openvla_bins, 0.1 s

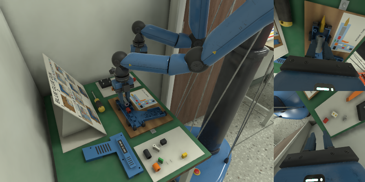R 12 -165 1077, 1 78 62, -99 7 -7, 27. L -62 45 891, 5 82 58, 88 -30 36, 26. Base. Camera 1432, -1 -78 -62

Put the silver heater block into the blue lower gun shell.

128 128 128 128 128 128 74 128 131 131 128 128 128 43 128 128 128
